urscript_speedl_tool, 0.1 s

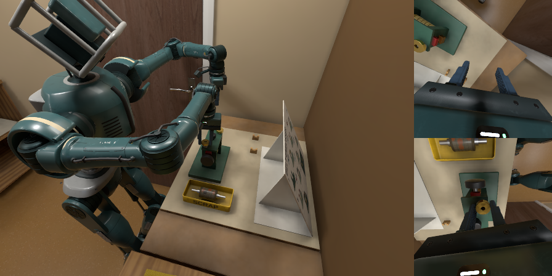R 3 540 651, 0 100 0, -100 0 6, 31. L 48 493 904, 1 100 0, -10 0 100, 60. Base. Camera 715, 1 63 78, 100 -2 0

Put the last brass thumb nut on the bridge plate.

speedl(in_tool([0.000, 0.000, -0.010, -0.01, 0.00, -2.08]), a=5) # right
rq_move(148) # right
speedl(in_tool([0.000, 0.000, 0.000, 0.00, 0.00, 0.00]), a=5) # left
rq_move(116) # left
set_base([0.000, 0.000, 0.00])
